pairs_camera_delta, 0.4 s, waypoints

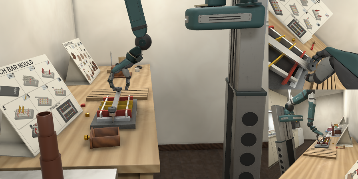R -65 -9 1297, 5 96 26, -99 1 15, 42, tips 15 19 124, 24 75 125, 7 77 126. Base. Camera 412, -5 -96 -26

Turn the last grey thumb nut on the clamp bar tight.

position x=+11 y=-7 z=+23 rotation rx=+0.2 ry=+3.4 rz=+0.7 grip=-2 thumb thumb_x=+0 thumb_y=+0 thumb_z=+0 index index_x=-1 index_y=-1 index_z=+0 middle middle_x=-1 middle_y=-4 middle_z=-1 | base forward=+0 left=+0 turn_left=+0.0
